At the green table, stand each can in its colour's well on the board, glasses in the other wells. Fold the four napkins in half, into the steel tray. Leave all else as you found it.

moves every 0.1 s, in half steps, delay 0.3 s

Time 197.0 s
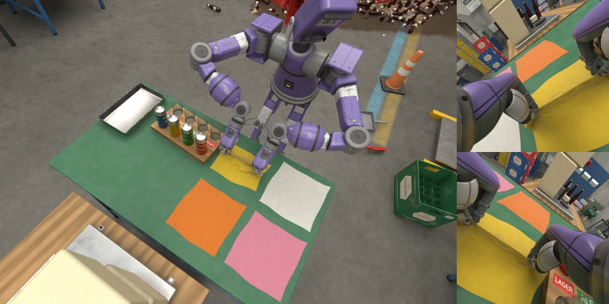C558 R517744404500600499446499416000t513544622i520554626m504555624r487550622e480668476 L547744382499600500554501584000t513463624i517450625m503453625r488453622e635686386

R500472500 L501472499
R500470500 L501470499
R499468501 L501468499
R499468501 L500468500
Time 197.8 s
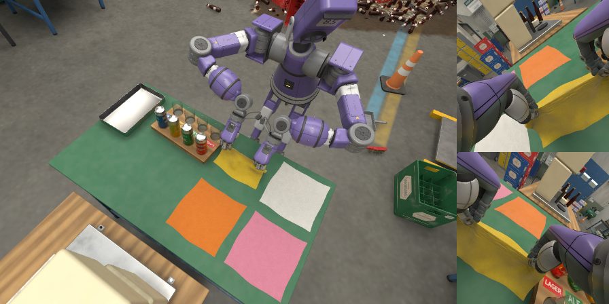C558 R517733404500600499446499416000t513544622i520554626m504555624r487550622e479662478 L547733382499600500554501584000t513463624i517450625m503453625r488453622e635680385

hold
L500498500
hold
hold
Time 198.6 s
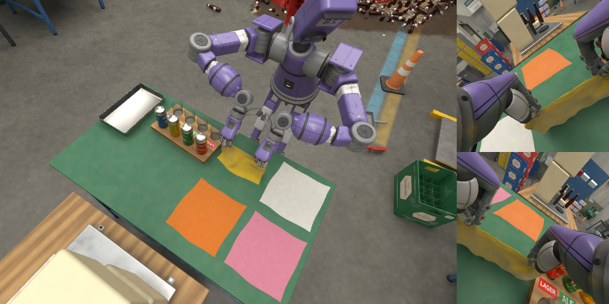C558 R517728404500600499446499416000t513544622i520554626m504555624r487550622e479659478 L547728382499600500554501584000t515463624i524452625m503454625r488453622e635678384

hold
hold
hold
hold
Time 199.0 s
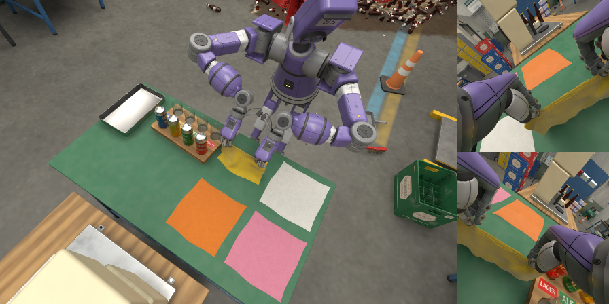C558 R517728404500600499446499416000t513544622i520554626m504555624r487550622e479659478 L547728382499600500554501584000t515463624i524452625m503454625r488453622e635678384

R500490500 L500492500
R500480500 L500482500
R499472501500498500500e499480507 L501472501500498500500
R497466500e500474508 L501464501e500476497
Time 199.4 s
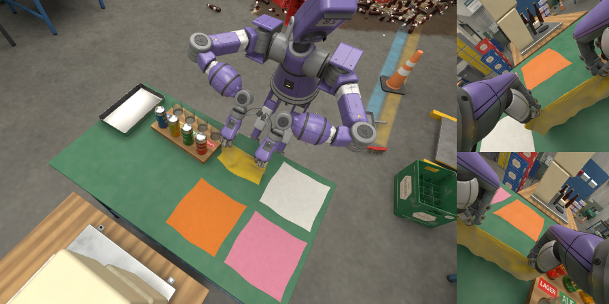C558 R517728404500600499446499416000t513544622i520554626m504555624r487550622e479659478 L547728382499600500554501584000t515463624i524452625m503454625r488453622e635678384

R499456499500498500500 L501456501500498500500
R499450499500496500500 L501450499500496500500
R497452500 L500452503
R494446500500496500500 L497448503500498500500
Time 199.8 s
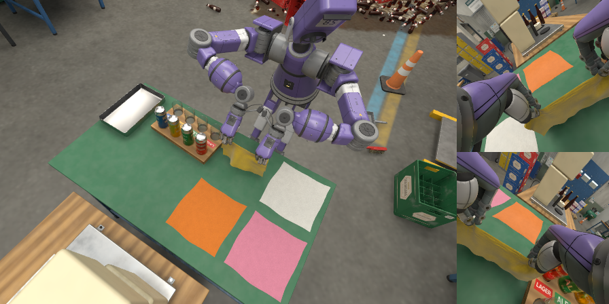C558 R516721404500600499447499415000t513544622i520554626m504555624r487550622e479656480 L547721382499600500553501585000t515463624i524452625m503454625r488453622e635675384

R492448500 L494448503500496500500
R489448500500498500500 L492448503
R483450500500496500500 L490450504500496500500e483468500
R482454499500494500500 L487454507500494500500
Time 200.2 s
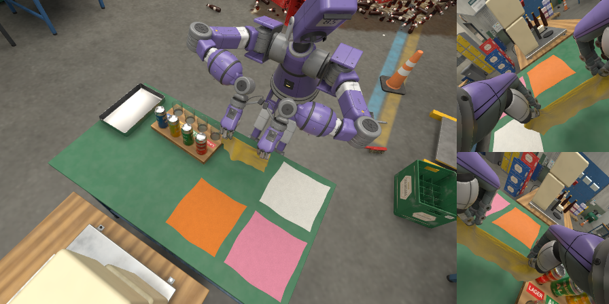C558 R516710404500600499450499414000t513544622i520554626m504555624r487550622e479650482 L547710383499600500551501586000t515463624i524452625m503454625r488453622e634670384

R479456496500490500500 L486456509500490500500
R476460496500484500500 L486460511500486500500
R473464496500484500500 L484464513499484499500
R472466494500484500500 L483466514500484497500
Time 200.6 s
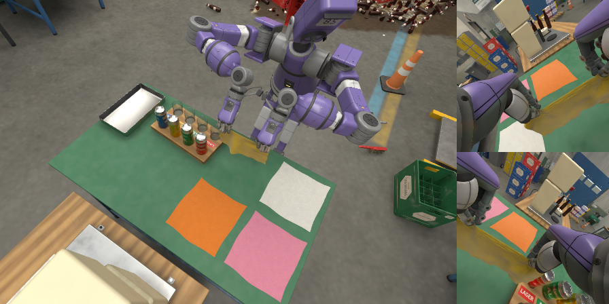C558 R512699404500600499453499412000t513544622i520554626m504555624r487550622e478646486 L545699384498600500547501588000t515463624i524452625m503454625r488453622e630663384

R472466494500484500500 L482466513500484500500e466460509
R469466494500484500500e496492521 L480466514500484500500e469448511
R467468496500484500500 L479468516500484500500e465448516
R469470494500484500500e499498510 L476470516500484500500e465448519
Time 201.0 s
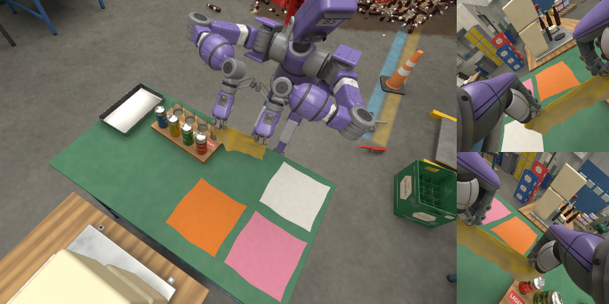C558 R507691403500600499464499407000t513544622i520554626m504555624r487550622e477645491 L541691387499600500536501593000t515463624i524452625m503454625r488453622e622659384

R467470496500484500500e496500513 L475470514500484500500e466450523
R469470494500484500500 L476470516500484500500e465452524
R473474496500486500500 L477474514500486500500e469460523
R477480497500488500500 L482480510500490500500e477468520
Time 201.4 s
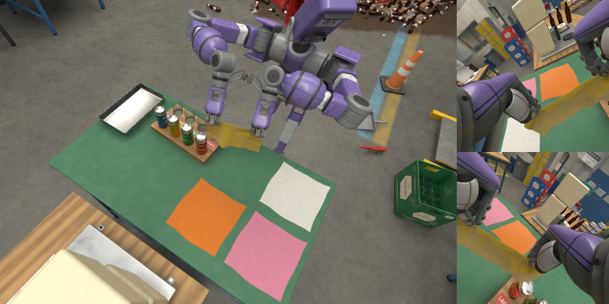C558 R500684402500600500476500403000t513544622i520554626m504555624r487550622e476644495 L536684390499600499524501597000t515463624i524452625m503454625r488453622e614647388

R483484497499492501500t504515494 L487484507500492500500e485474516
R489490497499494501500 L492488506500494500500e490478513
R496494499
R497500500
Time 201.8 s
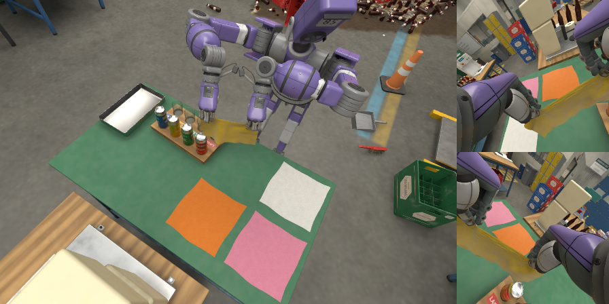C558 R494679401500600499486499401000t513544622i520554626m504555624r487550622e476644496 L532679393499600500515501599000t515462624i524452625m503454625r488453622e608638393

hold
hold
hold
hold
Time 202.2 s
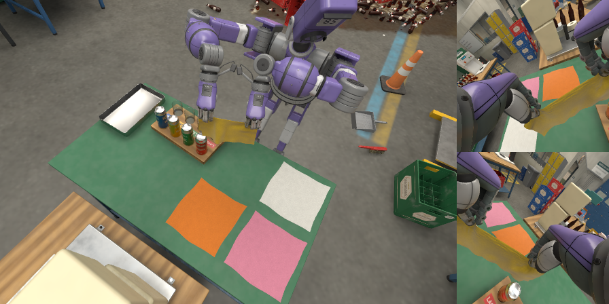C558 R493678401500600499487499401000t513544622i520554626m504556624r487550622e476644496 L531678393499600500513501599000t515462624i524452625m503454625r488453622e606635395

hold
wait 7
B499498501
B499496502
B498493502
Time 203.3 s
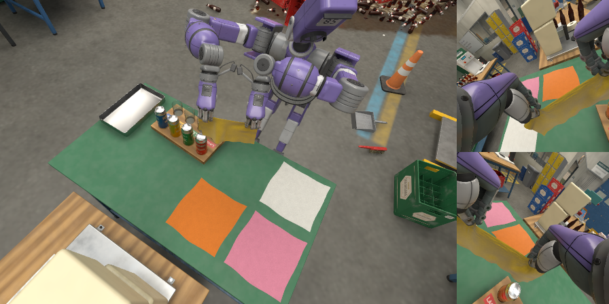C558 R493678401500600499487499401000t513544622i520554626m504556624r487550622e476644496 L531678393499600499513501599000t515462624i524452625m503454625r488453622e606636395

B497491503
B497489504
B496488505
B495486506
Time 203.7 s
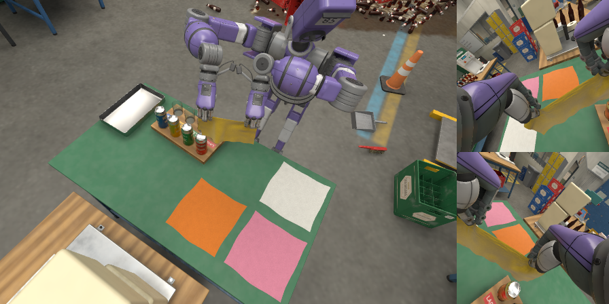C558 R493678402500600499488499401000t513544622i520554626m504556624r487550622e475644497 L530678395499600500512501599000t515462624i524452625m503454625r488453622e605636396

B495484507
B495481507
B494479508
L499500501 B493478509
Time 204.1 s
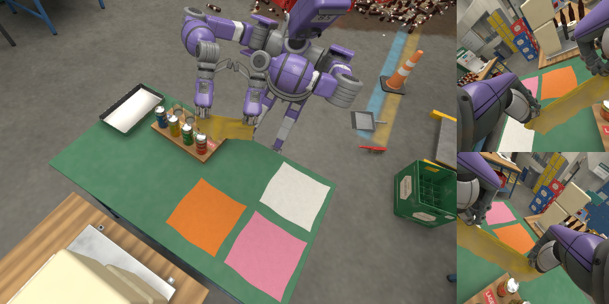C558 R491678405500600499489499401000t513544622i520554626m504556624r487550622e471644500 L528678398499600500511501599000t515462624i524452625m503454625r488453622e603636400

B493477510
B492475510
B492473511
B491471511
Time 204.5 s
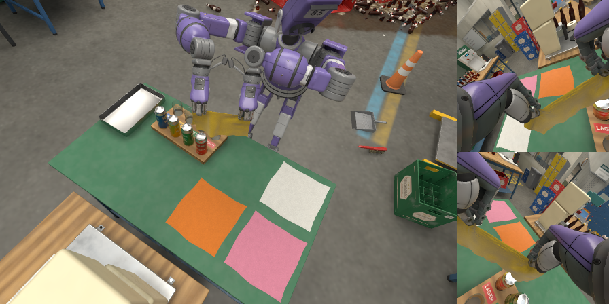C558 R486678409500600499492499400000t513544622i520554626m504556624r487550622e465644503 L524678404499600499508501600000t515462624i524452625m503454625r488453622e600636407

B491470512
B490469512
B490467513
B490466514
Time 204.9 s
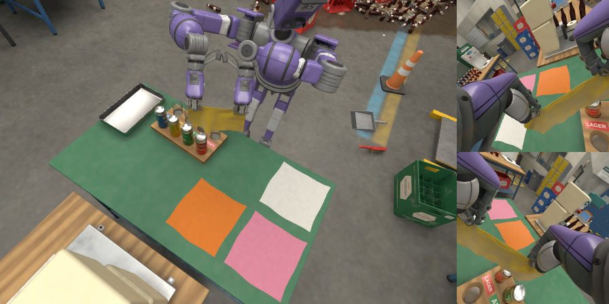C558 R481678415500600499495499400000t513544622i520554626m504556624r487550622e457644508 L519678411499600499505501600000t515462624i524452625m503454625r488453622e595635417

B489465514
B489464515
B489463515
B489462515
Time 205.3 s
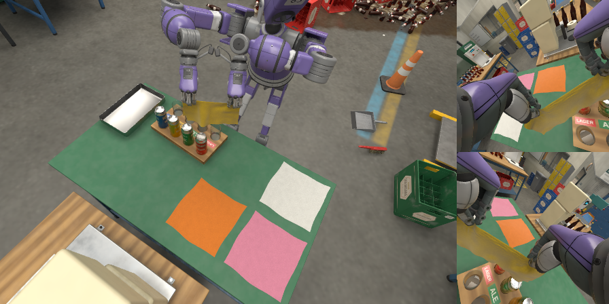C558 R475678422500600499499499400000t513544622i520554626m504556624r487550622e447644514 L513678419499600499501501600000t516462624i524452625m503454625r488453622e588635428

B488461515
B488461516
B488460516
B488460516
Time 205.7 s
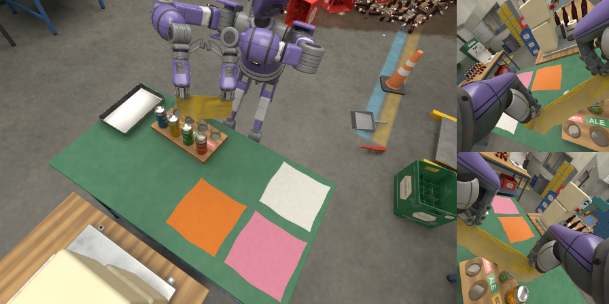C558 R467678429500600499504499400000t513544622i520554626m504556624r487550622e436644520 L506678428499600499496501600000t516462624i524452625m503454625r488453622e581635440

B488459516
B488459516
B488460516
B488460516
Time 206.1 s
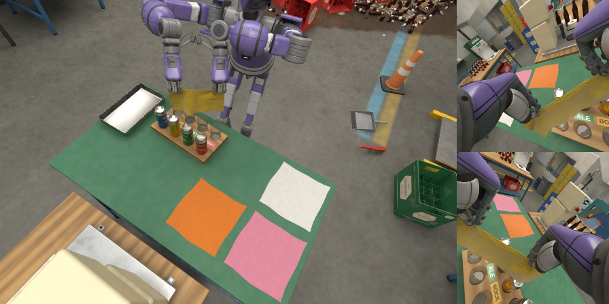C558 R459678436500600499509499400000t513544622i520554626m504556624r487550622e423644525 L497678437499600499491501600000t516462624i524452625m503454625r488453622e572635453

B488460516
B487459517
B488460516
B488460516
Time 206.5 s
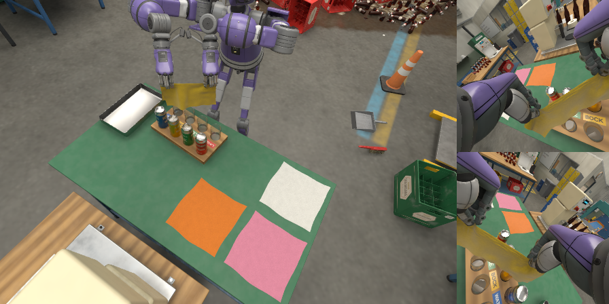C558 R450678443500600499514499401000t513544622i520554626m504556624r487550622e410644531 L488678446499600499486501599000t516462624i524452625m503454625r488453622e562635465

B488461516
B488461516
B489462515
B489463514
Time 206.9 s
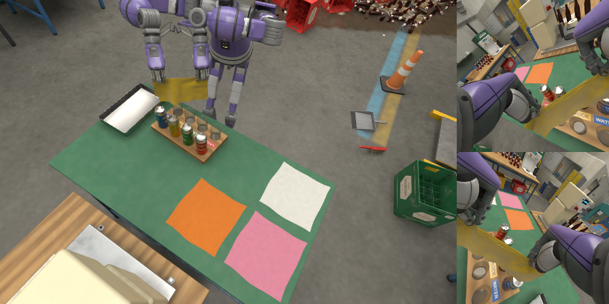C558 R441678450500600499519499402000t513544622i520554626m504556624r487550622e396644535 L479678455499600499482501598000t516462624i524452625m503454625r488453622e551635477

B489464514
B489466514
B490466514
B490468513
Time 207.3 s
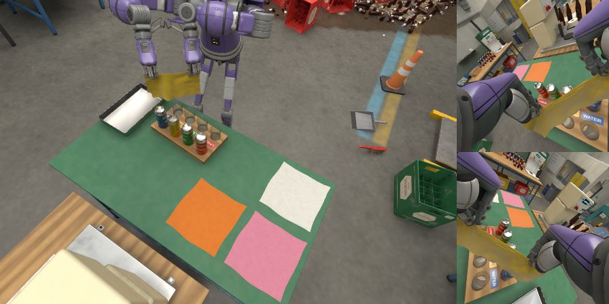C558 R432678456500600499523499403000t513544622i520554626m504556624r487550622e383644539 L469678462500600499477501597000t516462624i524452625m503454625r488453622e541635488

B491469512
B491470511
B491472511
B491473511
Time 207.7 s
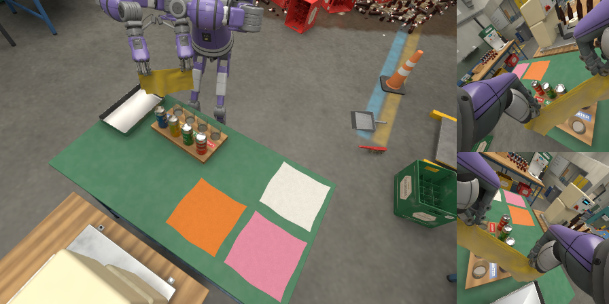C558 R424678461500600499527499404000t513544622i520554626m504556624r487550622e372644542 L461678469500600499473501596000t516462624i524452625m503454625r488453622e531635498

B492475510
B493477509
B494479509
B494480509
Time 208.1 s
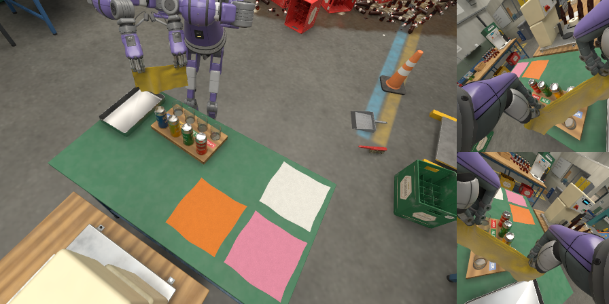C558 R417678465500600499530499405000t512544622i520554626m504556624r487550622e362644544 L454678474500600499470501595000t516462624i524452625m503454625r488453622e523635505

B495482507
B495484506
B495485506
B496488505
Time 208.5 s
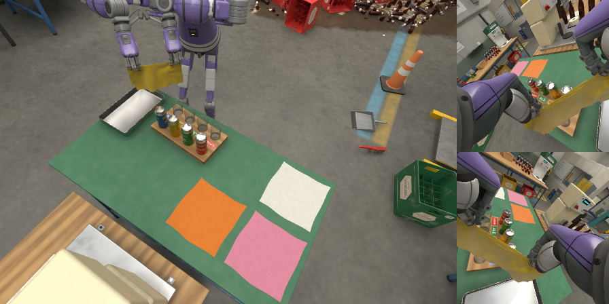C558 R412678467500600499533499405000t512544622i520554626m504556624r487550622e354644545 L448678477500600499467501595000t516462624i524452625m503454625r488453622e516635511

B497490504
B498492503
B498494502
hold
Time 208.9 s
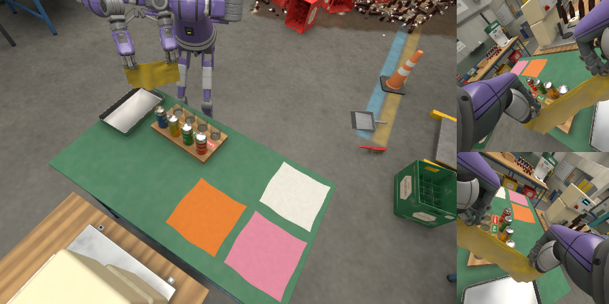C558 R408678469500600499534499406000t512544622i520554626m504556624r487550622e349644546 L445678480500600499466501594000t516462624i524452625m503454625r488453622e512635515

B499499501
B500498501
B500496503
B500493506
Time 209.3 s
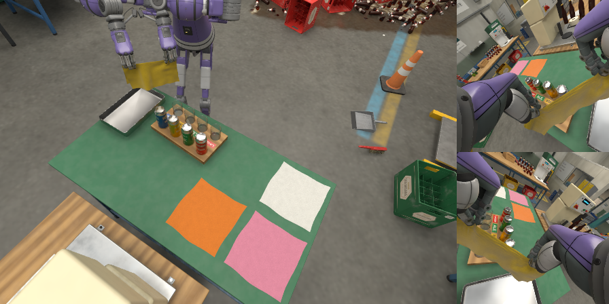C558 R407678469500600499535499406000t512544622i520554626m504556624r487550622e347644546 L443678480500600499465501594000t516462624i524452625m503454625r488453622e510635516

B499490508
B499488510
B498485513
B498482515
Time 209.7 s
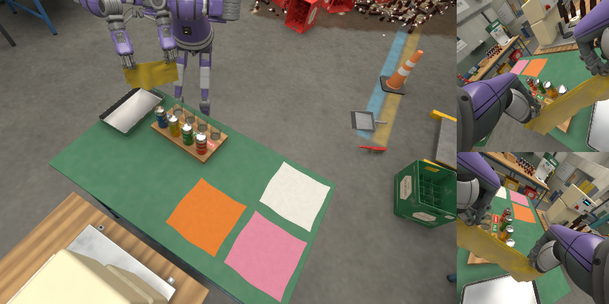C558 R407678469500600499536499407000t512544622i520554626m504556624r487550622e346644545 L443678480500600499464501593000t516462624i524452625m503454625r488453622e509635517

B498479517
B498476519
B498474521
B498472523
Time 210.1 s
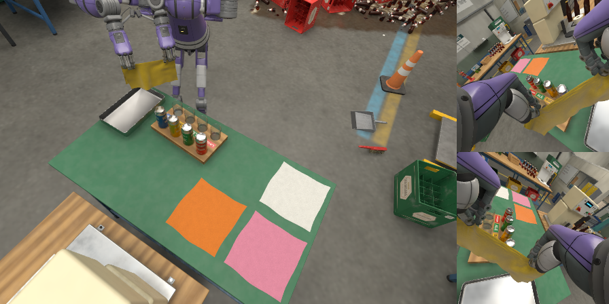C558 R405678469500600499540499408000t512544622i520554626m504556624r487550622e342644542 L441678481500600499461501592000t516462624i524452625m503454625r488453622e506635520

B498470525
B498469527
B498467529
B497466529
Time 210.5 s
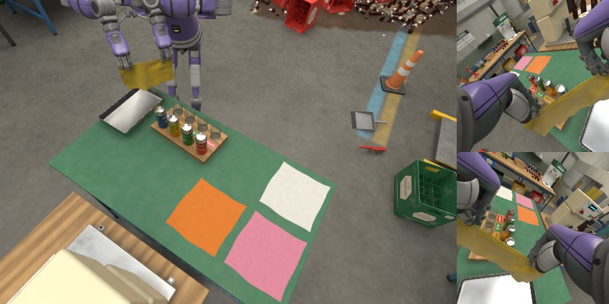C558 R403678467500600499546499411000t512544622i520554626m504556624r487550622e335644537 L438678483500600499455501589000t516462624i524452625m504454625r488453622e500635525

B497464530
B497462531
B498461532
B498460532
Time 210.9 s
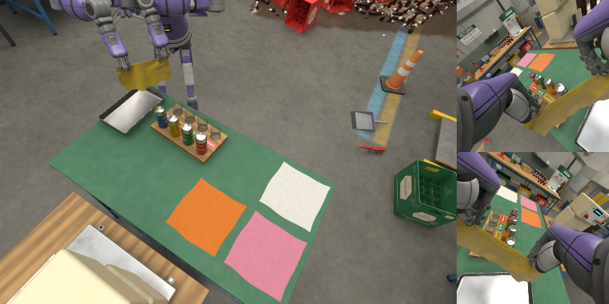C558 R401678466500600499553499415000t512544622i520554626m504556624r487550622e327644529 L434678484500600499447501585000t516462624i524452625m504454625r488453622e493635531

B497460533
B497461533
B497461533
B497460533
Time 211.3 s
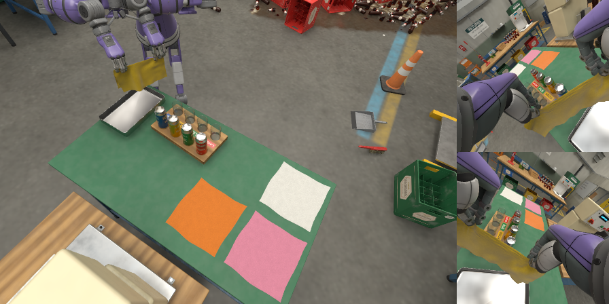C558 R398678463501600499561499421000t512544622i520553626m504556624r487550622e319644520 L429678484500600499439501579000t516462624i524452625m504454625r488453622e483635538

B498461532
B498462531
B497463531
B497465530
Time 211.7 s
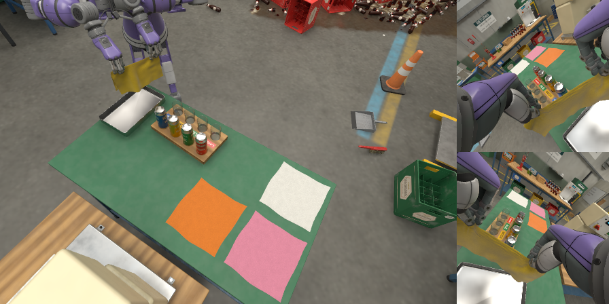C558 R395678461501600499569499427000t512544622i520553626m504556624r487550622e311644509 L424678485500600499431501573000t516462624i524452625m504454625r488453622e472635544

B498465530
B498466528
B497468526
B497470524
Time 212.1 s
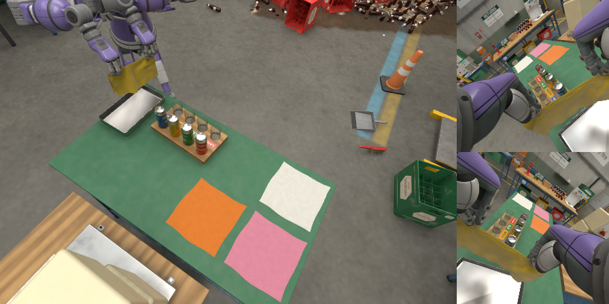C558 R393678458501600499575499434000t512544622i520553626m504556624r487550622e304644498 L420678485500600499425501566000t516463624i524452625m504454625r488453622e462635548

B498472524
B498475522
B498477519
B499479516
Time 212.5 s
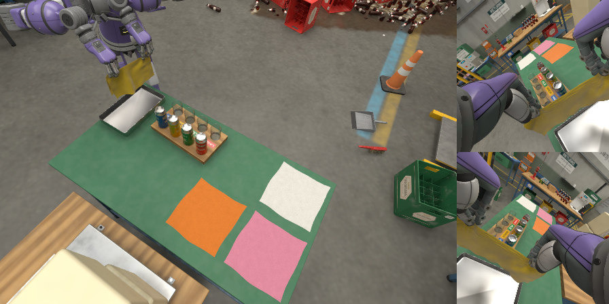C558 R391678456501600499580499440000t512544622i520553626m504556624r487550622e299644489 L416678485500600499420501560000t516463624i524452625m504454625r488453622e453635551

B499482515
B499485513
B499488510
B499491507
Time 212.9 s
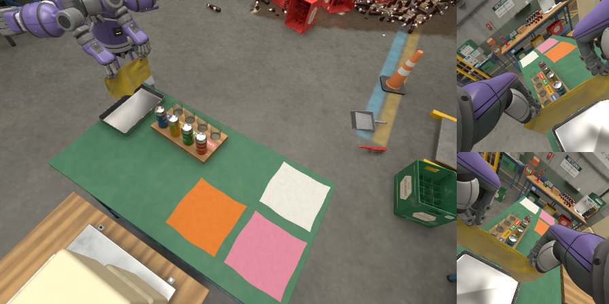C558 R390678454501600499583499445000t512545622i520553626m504556624r487550622e297644481 L413678484500600499417501555000t516463624i524452625m504454625r488453622e446635552

Lt501480492 B499494505
B499497503
hold
hold
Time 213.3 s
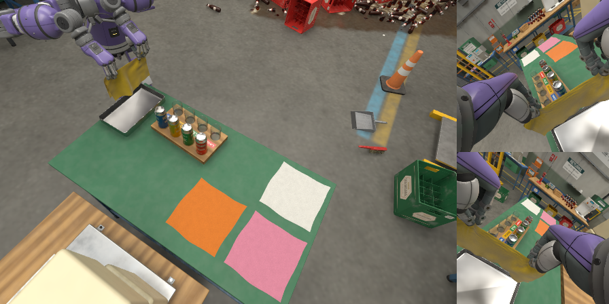C558 R389678453501600499585499447000t512545622i520553625m504556624r487550622e295644477 L411678484500600499415501553000t516463624i524452625m504454625r488453622e442635553

hold
hold
hold
R500500500
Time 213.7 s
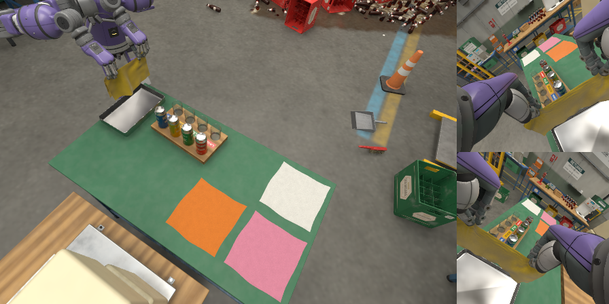C558 R390678453501600499585499447000t512545622i520553625m504556624r487550622e295644477 L412678484500600499415501553000t516462624i524452625m504454625r488453622e442635553

hold
R496502501 L496502501
R490508504 L490506504e496492501
R483514506 L484512507e492482503
R477518509 L479516510e490486499
R475520511 L472522514e490496493
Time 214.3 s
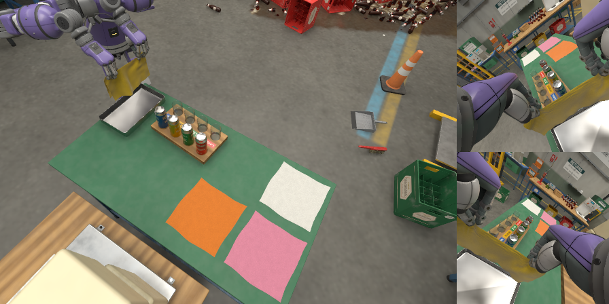C558 R389678453501600499585499447000t512545622i520553625m504556624r487550622e295644477 L411678484500600499415501553000t516462624i524452625m504454625r488453622e441635553

R469528514 L468528516500498500500
R465528516 L466528517
R465528516501498499500 L465528516e486496489
R465530516 L463530517e479486490
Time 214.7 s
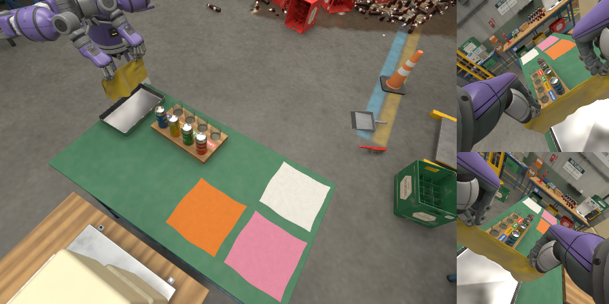C558 R384682456501600499585499447000t512545622i520553625m504556624r487550622e290646477 L406683487500600499415501552000t516462624i524452625m504454625r488453622e440633553

R463530514 L463528517e479486490
R465530516 L465528516e480496486
R466530514 L466530517500498500500
R466532514501498501500 L466532517
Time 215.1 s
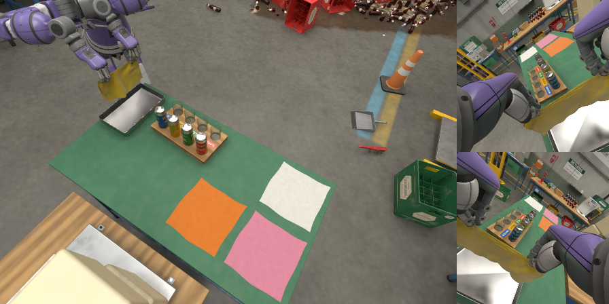C558 R376689459502600499585498448000t512545622i520553625m504556624r487550622e281650479 L398689490500600499414501552000t516462624i524452625m504454625r488453622e436632550

R466532514 L466532514
R470534513 L470534513
R475538511501500501500 L473538513501500501500
R477542509501500504500 L477542511503500503500
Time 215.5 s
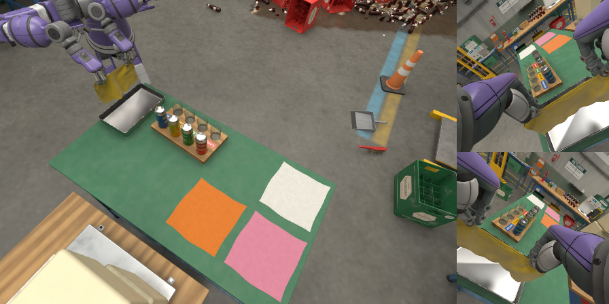C558 R369695463501600500586499449000t512545622i520553625m504556624r487550622e273654482 L390696494501600498414501551000t516462624i524452625m504454625r488453622e432633546

R483544506501500504500 L483544509504500504500
R490546504503500506500 L490548504503500506500
R496548501504500504500 L497550500503500506500e501524490
R503548497504500504500 L504548499503500506500
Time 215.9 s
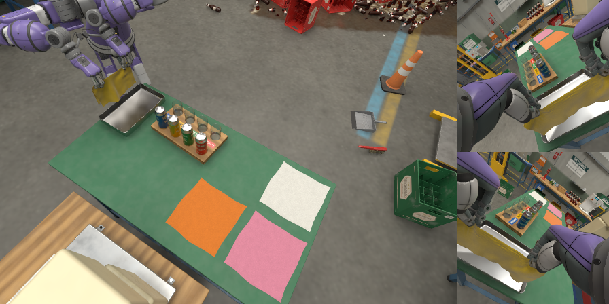C558 R363704465500600500586500449000t512545622i520553625m504556624r487550622e268658484 L385704497499600500414500551000t516462624i524452625m504454625r488453622e429637542

R507550496503500506500e520502489 L507548496503500506500
R514544491503500506500 L516546493503500506500e518542496
R521540484503500506500 L524542487503500506500
R528538483504500507500 L530538484504500507500
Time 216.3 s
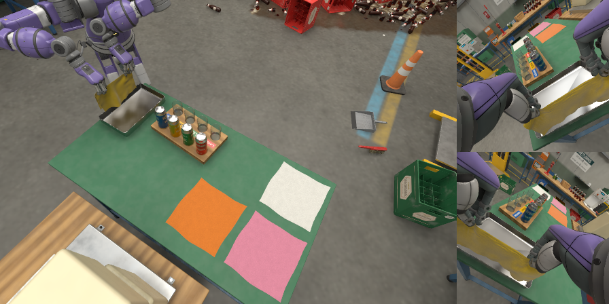C558 R363714465496600503586505449000t512545622i520553625m504556624r487550622e268661484 L384715497495600502414495551000t516462624i524452625m504454625r488453622e429642540

R530534482504500507500 L530534482504500507500
R528532483504500507500 L528532483504500507500
R524526484503500506500 L525526486503500506500
R518520487501500504500 L520520489503500506500
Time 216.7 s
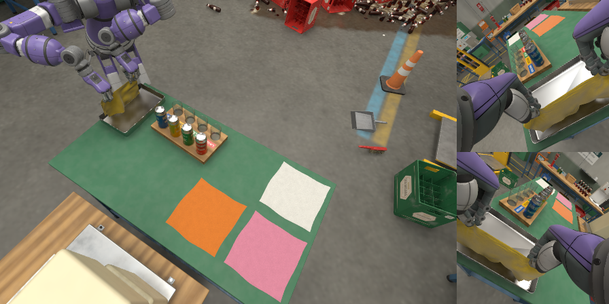C558 R368723462491599506585511449000t512545622i520553626m504557624r487550622e275662479 L389724494491599505414489550000t516462624i524452625m504454625r488453622e433650540

R513516493501500504500 L517514491
R507508496 L510508496
hold
R499500499
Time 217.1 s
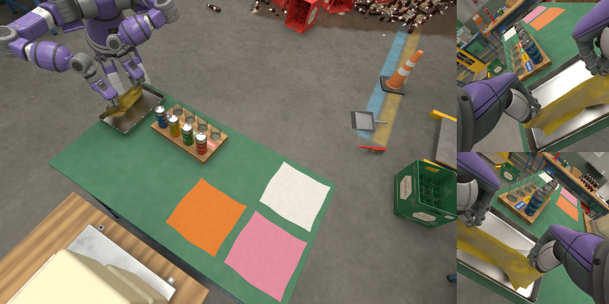C558 R372729459487599509585516449000t512545622i520553626m504557624r487550622e284663476 L393729491486599508415484550000t516462624i524452625m504454625r488453622e437655541

hold
hold
hold
hold
